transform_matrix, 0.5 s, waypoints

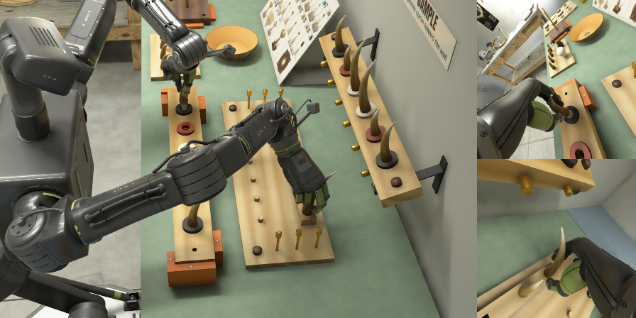R 597 -41 65, 9 6 -99, 51 -86 -1, 38, tips 15 20 124, 24 73 125, 6 73 125, -10 40 66, -21 39 60. L 333 325 116, -6 2 -100, 18 -98 -3, 9, tips 15 -35 124, 24 -58 125, 5 -60 125, -10 -43 56, -22 -42 51. Base. Camera 305 -970 1089, 10 72 -69, 99 -12 2
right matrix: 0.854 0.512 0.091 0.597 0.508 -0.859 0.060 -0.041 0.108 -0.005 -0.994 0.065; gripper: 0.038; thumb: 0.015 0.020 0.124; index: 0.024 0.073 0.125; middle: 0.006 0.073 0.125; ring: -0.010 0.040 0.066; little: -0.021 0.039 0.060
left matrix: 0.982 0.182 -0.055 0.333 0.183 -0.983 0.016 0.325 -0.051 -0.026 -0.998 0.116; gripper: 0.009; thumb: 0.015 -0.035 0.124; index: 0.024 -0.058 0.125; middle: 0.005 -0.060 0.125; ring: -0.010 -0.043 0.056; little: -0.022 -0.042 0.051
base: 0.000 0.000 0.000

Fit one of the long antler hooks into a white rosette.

right matrix: 0.854 0.512 0.090 0.597 0.508 -0.859 0.060 -0.041 0.108 -0.005 -0.994 0.065; index: 0.024 0.074 0.125; ring: -0.010 0.040 0.065
left matrix: 0.982 0.178 -0.065 0.333 0.180 -0.983 0.024 0.325 -0.060 -0.035 -0.998 0.104; gripper: 0.000; thumb: 0.017 -0.058 0.115; index: 0.021 -0.044 0.119; middle: 0.005 -0.047 0.118
